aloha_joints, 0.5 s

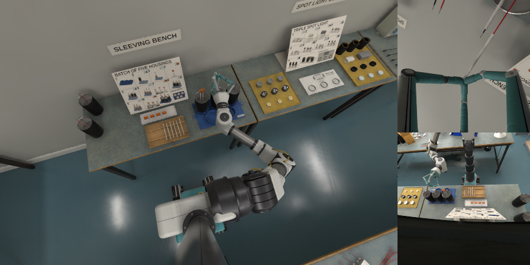R joints 12 43 -37 110 -52 -51 1, 672 -292 321, 98 -18 4, 18 98 0, 1, tips 0 -7 166, 5 4 167, -5 4 168. Torso joints 439. Base. Camera 34 -22 1158, 35 -8 -93, -24 -97 0
[0.201, 0.753, -0.644, 1.925, -0.904, -0.890, 0.013, 0.00, 0.000, -0.007, 0.166, 0.005, 0.004, 0.167, -0.005, 0.004, 0.168, 0.439, 0.000, 0.000, 0.000]

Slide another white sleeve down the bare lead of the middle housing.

[0.142, 0.701, -0.658, 1.733, -1.144, -0.817, 0.256, 0.00, 0.000, -0.003, 0.165, 0.002, 0.001, 0.165, -0.001, 0.000, 0.164, 0.439, 0.000, 0.000, 0.000]
